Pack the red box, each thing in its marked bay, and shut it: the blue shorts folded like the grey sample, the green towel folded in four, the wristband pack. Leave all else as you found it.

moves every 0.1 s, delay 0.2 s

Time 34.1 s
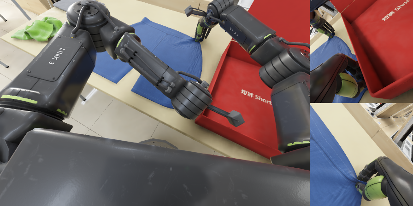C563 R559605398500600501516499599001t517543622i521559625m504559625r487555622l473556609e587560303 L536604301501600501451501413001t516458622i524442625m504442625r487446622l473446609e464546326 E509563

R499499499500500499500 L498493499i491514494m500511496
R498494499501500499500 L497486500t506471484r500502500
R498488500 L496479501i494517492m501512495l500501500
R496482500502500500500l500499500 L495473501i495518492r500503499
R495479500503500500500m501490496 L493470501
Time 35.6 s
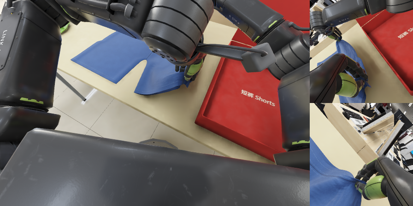C563 R552584401510597520517478596000t519544622i525559626m504559625r487553622l473555609e586552304 L525569306506600498451501413000t510453620i523445625m503441626r487446622l473447609e445530324 E509563

R487485504506501495500t501531483 L480475509501500496500m502515493r501504499
R487486505506500495500 L479476510502500496500
R487487505506500496500 L479478510502499495500
R487487505506501496500e485491505 L479479510501499495500
R486488506505501496500e485489503 L478480510501499496500
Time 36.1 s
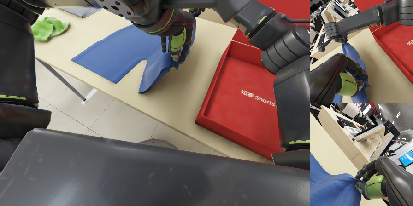C563 R546577404519593530516466593000t519544623i525559626m504558625r487553622l473555609e581549306 L515556311514599500452507412000t510453621i524445625m502440627r487446623l473448609e430528322 E509563

R486489506505500496500 L477481511502500497500
R486490506505500496500 L476483512502500497500
R486493506504501496500e480490503 L475484512502499496500
R487492506504501496500e481489503 L477485511502499496500e473506484
R488492505504500497500 L480487509501499497500
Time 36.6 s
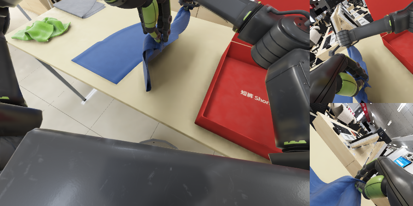C563 R539572408526588538514457589000t519544623i525559626m504558625r487553622l473555609e573545308 L504547318522598503454513412000t510453621i524445625m502440627r487446623l473448609e414530316 E509563

R491494504503500498500l500499500 L485490507501499498500
R495497503502500499500 L490495504
R498498501502500499500e495497500 L495497502r502509496
hold
L501498498
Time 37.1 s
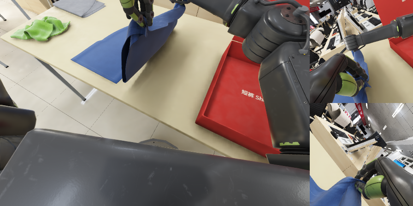C563 R533568411530585543512452587000t519544623i525559626m504558625r487553622l473554609e565541309 L495541323526596505455517412000t510453621i524445625m502440627r487446623l473448609e403532310 E509563

R502499499
hold
hold
hold
hold
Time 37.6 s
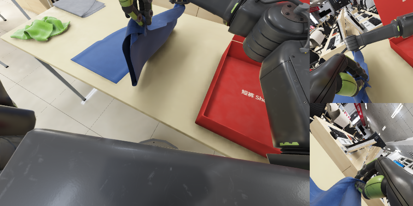C563 R533568411531585543512451587000t519544623i525559626m504558625r487553622l473554609e565540309 L495541323526596505455517412000t510453621i524445625m502440627r488447623l473448609e402532310 E509563

hold
hold
hold
B501502500
B504510500
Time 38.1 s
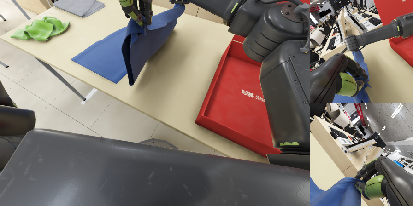C563 R533568411531585543512451587000t519544623i525559626m504558625r487553622l473554609e565540309 L495541323526596505455517412000t510453621i524445625m502440627r488447623l473448609e402532310 E509563

B509524500
B513538499
L494500502500500499500 B517547499
B518550500
B517546500
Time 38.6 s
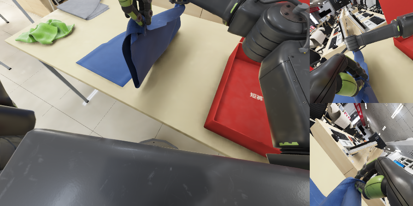C563 R533568412531585543512451587000t519544623i525559626m504558625r487553622l473554609e566540309 L494541323526596505455517412000t510453621i524445625m502440627r488447623l473448609e403532309 E509563

B514537499
B509524499
B504510500
hold
hold
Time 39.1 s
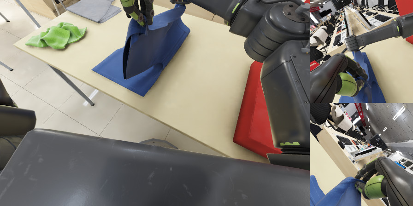C563 R534568411531585543512452587000t519544623i525559626m504558625r487553622l473554609e568540308 L496541322527596505455517412000t510453621i524445625m502440627r488448623l473448609e405532309 E509563

L499499499
hold
hold
hold
hold
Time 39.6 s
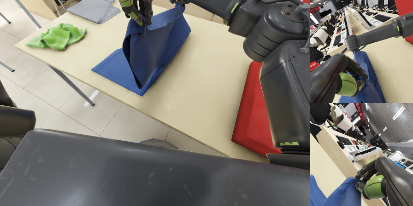C563 R533568411531585543512451587000t519544623i525559626m504558625r487553622l473554609e565540309 L495541323527596505455517412000t510453621i524445625m502440627r488448623l473448609e402532310 E509563

hold
R501499499
hold
L500499499
R501499499
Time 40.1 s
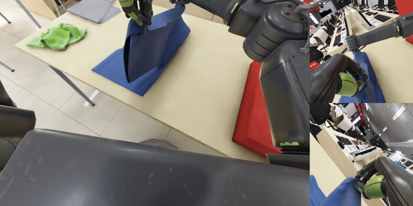C563 R533568411531585543512451587000t519544623i525559626m504558625r487553622l473554609e565540309 L495541323527596505455517412000t510453621i524445625m502440627r488448623l473448609e402532310 E509563

hold
hold
hold
hold
hold
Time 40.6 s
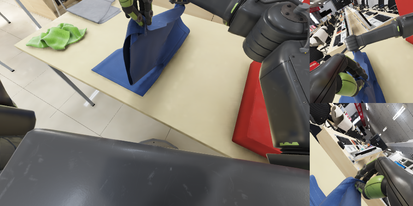C563 R533568411531585543512451587000t519544623i525559626m504558625r487553622l473554609e565540309 L495541323527596505455517412000t510453621i524445625m502440627r488448623l473448609e402532310 E509563

hold
hold
hold
hold
hold
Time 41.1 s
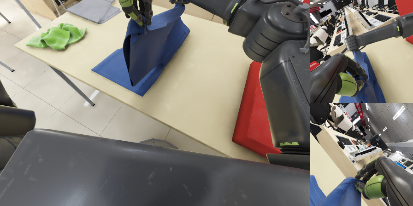C563 R533568411531585543512451587000t519544623i525559626m504558625r487553622l473554609e565540309 L495541323527596505455517412000t510453621i524445625m502440627r488448623l473448609e402532310 E509563

hold
hold
hold
hold
hold
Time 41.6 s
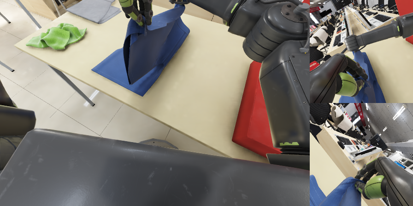C563 R533568411531585543512451587000t519544623i525559626m504558625r487553622l473554609e565540309 L495541323527596505455517412000t510453621i524445625m502440627r488448623l473448609e402532310 E509563

hold
hold
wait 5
L502499498500500499500
R502499498500499500500 L502499498499500498500
R503500498499499500500 L502499498498500497500
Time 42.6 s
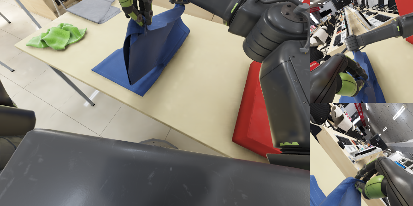C563 R533568411531585543512451587000t519544623i525559626m504558625r487553622l473554609e565540309 L495541323527596505455517412000t510453621i524445625m502440627r488448623l473448609e402532310 E509563

R503500498499499500500 L503500498497500495500
R503500497499498500500 L503500498496500494500
R503500497499498500500 L503501498496500494500
R503500497499498500500 L503501499496500494500
R503500497498498501500 L503501499496500494500
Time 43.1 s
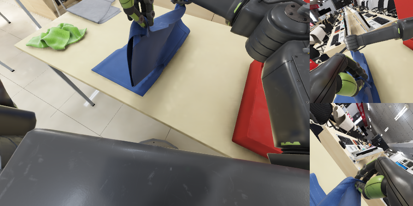C563 R534569410530585542510453588000t519544623i525559626m504558625r487553622l473554609e567540309 L496542322534594501456516412000t510453621i524445625m502440627r488448623l473448609e401535309 E509563

R503501497498498501500 L502502499495500493500
R503501497499498500500 L501502499495500493500
R503501497499498500500 L500502499496500493500
R503500498498498500500 L500502499496500494500
R502501498498498500500 L501502500496500494500
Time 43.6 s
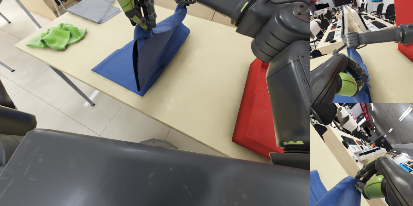C563 R535570409528587541507456589000t519544623i525559626m504558625r487553622l473554609e570540308 L498543322545589492458514410000t510453621i524445625m502440627r488449622l473448609e397540308 E509563

R502501498499498500500 L500501500496500493500
R503501498 L499502500496500493500
R502500498499499500500 L499503499496500493500
R502501498 L499503499496500493500
R502501498 L498502500496500493500
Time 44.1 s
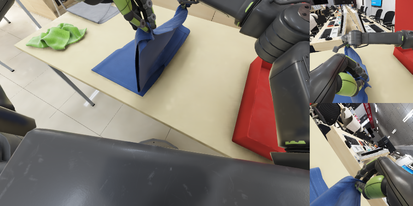C563 R536571409527588539504458591000t519544623i525559626m504558625r487553622l473554609e572540308 L498544322556582486459512409000t510453621i524445625m502440627r488449622l473448609e393546304 E509563

R503502498500500499500 L497503501496500493500
R503502499 L497503501497500494500
R502502499 L496503501497500494500
R502501498499500499500 L495504502496500493500
R502501498 L495505503496500493500
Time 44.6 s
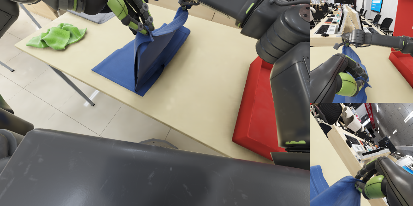C563 R537572409528588539503459591000t519544623i525559626m504558625r487553622l473554609e573541308 L497546323566572480461510409000t510453621i524445625m502440627r488449622l473448609e388551299 E509563

R501501499 L494504503496500493500
R501502499 L493505503496500493500
R501501499500500499500 L493505502497500493500
R501501499 L493506503497500495500
L492506504497501496500
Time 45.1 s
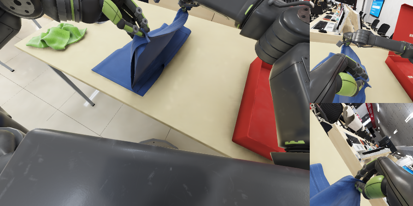C563 R537574408528588538503460592000t519544623i525559626m504558625r487553622l473554609e573541308 L494549325575561474462508408000t510453621i524445625m502440627r488450622l473448609e383555291 E509563

R500501499 L489507506498501497500
R500501499499500499500 L487508507498501497500
R499501500 L484510508498501498500
R498500500500500499500 L482511509498501498500
R498500500500500499500 L481511509498501498500
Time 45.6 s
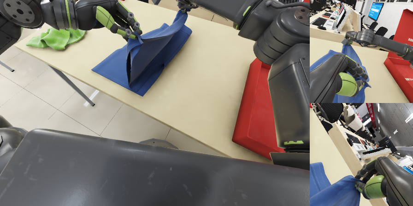C563 R537575408530588537502461592000t519544623i525559626m504558625r487553622l473554609e572541308 L488553328579554470461507408000t510453621i524445625m502440627r488450622l473448609e378556284 E509563

R498500500 L480511510498501498500
R498500500 L481511510498501498500
R499500500500500499500 L484509508498501498500
R499499500 L488507505
R500499500 L492504503
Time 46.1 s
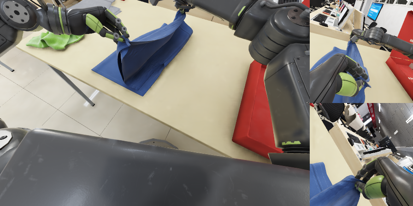C563 R536576409531588536502461592000t519544623i525559626m504558625r487553622l473554609e570542309 L478559334581549467459505409000t510453621i524445625m502440627r488450622l473448609e375557277 E509563

L497501501500501500500
L500499500
hold
hold
hold
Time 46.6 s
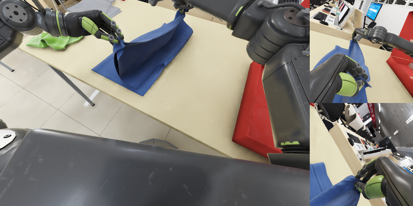C563 R535576409532588536501461592000t519544623i525559626m504558625r487553622l473554609e568542309 L474561336581547465458504409000t510453621i524445625m502440627r488450622l473448609e375557275 E509563

hold
L502499498
R502499499 L503499498
hold
hold
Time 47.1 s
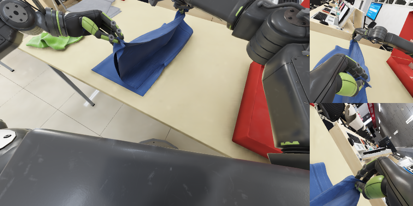C563 R535576409532588536501461592000t519544623i525559626m504558625r487553622l473554609e569542309 L474561336581547465458504409000t510453621i524445625m502440627r488450622l473448609e375557275 E509563

hold
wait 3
R502498498 L503495497500499500500
R503497497 L506492495
R504497496 L510488492501499500500
R505497495 L513484490501499500500
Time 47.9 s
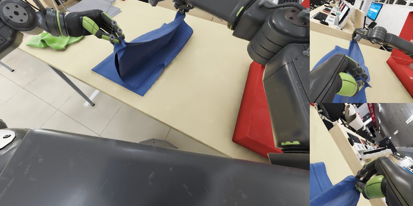C563 R536576409532588536501461592000t519544623i525559626m504558625r487553622l473554609e569542309 L475560335581547466459504409000t510453621i524445625m502440627r488450622l473448609e375557275 E509563

R506496494 L516482489501499500500
R507496494 L518481488501498500500
R507497493499499500500 L520481486501498500500e503495509
R509497493 L521482486501499501500
R509497493 L521484486501499501500
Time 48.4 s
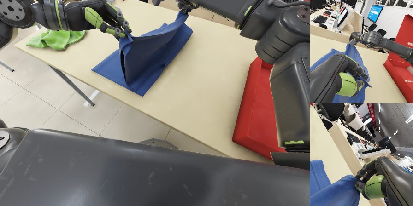C563 R538575407532588536501461592000t519544623i525559626m504558625r487553622l473554609e573541308 L483552330582548469462506408000t510453621i524445625m502440627r488450622l473448609e376556278 E509563

R509497494 L521486486501499500500
R509497494 L522487486501499500500
R510497493 L523488486501499501500
R510498492 L524489485
R511498493 L524490485500500501500
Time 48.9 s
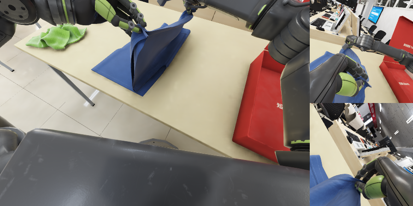C563 R543573404532588536501462592000t519544623i525559626m504558625r487553622l473554609e579540306 L494545323582550471463507407000t510453621i524445625m502440627r488450622l473448609e380554286 E509563

R511498494 L522492486500501501500
R510498494 L518493489
R507499495 L513495491500500501500
R505499497 L509496493
L505498496
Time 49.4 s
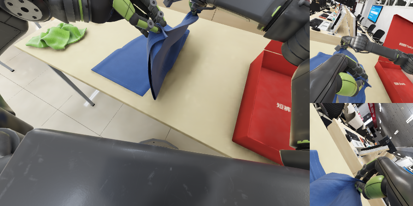C563 R547573401532588536501462592000t519544623i525559626m504558625r487553622l473554609e585539304 L504541317581552472463507407000t510453621i524445625m502440627r488450622l473448609e387553298 E509563

hold
hold
hold
hold
hold
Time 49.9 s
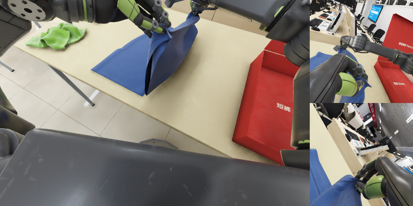C563 R548573400532588536501462593000t519544623i525559626m504558625r487553622l473554609e586539304 L506541316581552472463507407000t510453621i524445625m502440627r488450622l473448609e389552301 E509563

R499499500 L497499500
R498499501 L493499502500500499500
R496500502 L489500504
R494501502 L486501505499501499500
R493501503501501500500 L483502506499501498500
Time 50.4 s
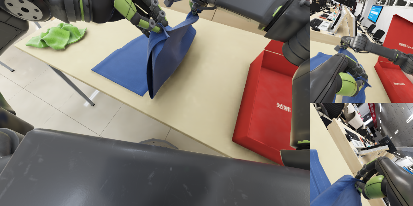C563 R547573401532588536501462593000t519544623i525559626m504558625r487553622l473554609e585539304 L504541317581551472463507407000t510453621i524445625m502440627r488450622l473448609e388553299 E509563

R494501504 L482504507
R494502503 L483507508499501499500
R495502502 L484510508
R495502502500500499500 L485513507499501499500
R496501502 L485514507499501499500
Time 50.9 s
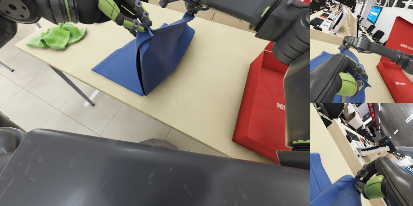C563 R544574403532588536501462592000t519544623i525559626m504558625r487553622l473554609e581540306 L495544321582549470462507408000t510453621i524445625m502440627r488449622l473448609e381555290 E509563

R496502502 L485515507499501500500
R495502503 L485516507499501500500
R495502503 L485515507499501500500
R495502502500499499500 L485514507499501500500
R494502502 L485513507
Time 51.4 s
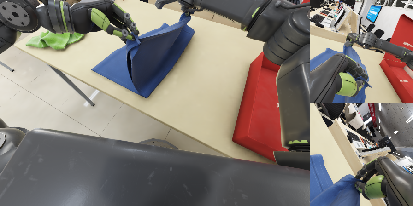C563 R541576404533587536501462592000t519544623i525559626m504558625r487553622l473554609e577541307 L487551325582547467460506408000t510453621i524445625m502440627r488449622l473448609e377556280 E509563

R494503502 L486514507
R495503503 L485514507499500500500
R495503503499500500500 L486513507499501500500
R495502502 L487512506
R496501501500500499500 L490510505
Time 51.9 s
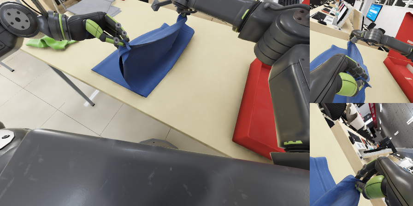C563 R538578406533587536500462593000t519544623i525559626m504558625r487553622l473554609e573542308 L479559330582546466459505409000t510453621i524445625m502440627r488449622l473448609e374555274 E509563

R497500501 L493507503
R499500500 L496504502
L498501500
hold
hold
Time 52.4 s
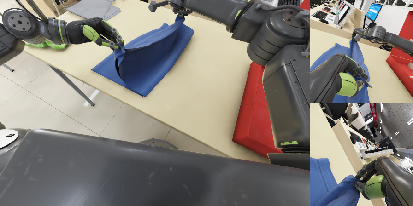C563 R535579408535587535500463593000t519544623i525559626m504558625r487553622l473554609e569542309 L474564333582545465459504409000t510453621i524445625m502440627r488449622l473448609e373555272 E509563

L501499499
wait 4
L502499498
R502499499 B500501500
R503499499 L503499498 B500502500
R503499498 L503498498 B501503500
R504499498 L504498497 B501504500
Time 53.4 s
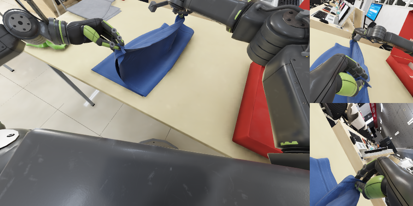C563 R535579408535587535500463593000t519544623i525559626m504558625r487553622l473554609e569542309 L474565333582545465459504409000t510453621i524445625m502440627r488449622l473448609e373555272 E509563

R505498498 L504499497 B501505500
R506498497 L505499497 B501505499
R506498496 L506499497 B501505499
R507499497 L507499496 B502506500
R507499497 L508498496 B502508500
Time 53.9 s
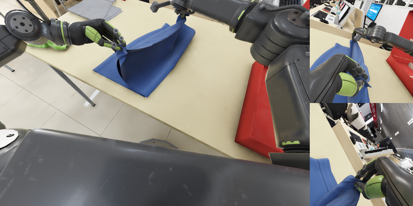C563 R537579407535587535500463593000t519544623i525559626m504558625r487553622l473554609e571542308 L475565332582545465459504409000t510453621i524445625m502440627r488449622l473448609e373556273 E509563

R507499497 L508498496 B502508499
R508499496 L508499496 B502509499
R510498495 L509499495e501499503 B502509500
R511498495 L510499495 B502510499
R509499495 L510498495 B502510499
